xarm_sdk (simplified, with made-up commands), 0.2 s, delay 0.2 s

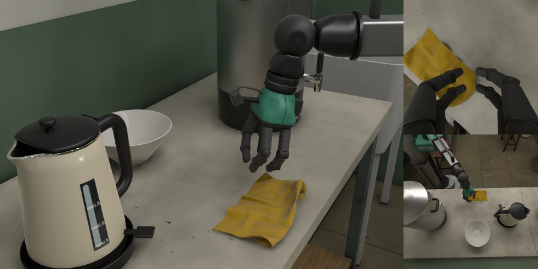R 451 -663 60, 18 -16 -97, -68 -73 0, 21, tips 18 -21 145, 18 17 144, -18 16 144, -18 -17 144. Camera 1111 -346 479, -74 -51 -44, -55 83 -3
arm.set_servo_cartesian([451.0, -663.4, 60.2, -179.8, -13.9, -42.8])
arm.set_gripper_position(145)
arm.move_thumb(18.4, -20.9, 145.0)
arm.move_index(18.4, 16.6, 144.2)
arm.move_middle(-18.4, 16.4, 144.1)
arm.move_ring(-18.4, -16.9, 144.2)

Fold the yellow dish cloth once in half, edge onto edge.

arm.set_servo_cartesian([442.7, -661.8, 60.1, -179.8, -13.9, -36.5])
arm.set_gripper_position(228)
arm.move_thumb(18.4, -24.7, 146.2)
arm.move_index(18.4, 24.7, 146.2)
arm.move_middle(-18.4, 25.3, 146.1)
arm.move_ring(-18.4, -25.0, 146.3)
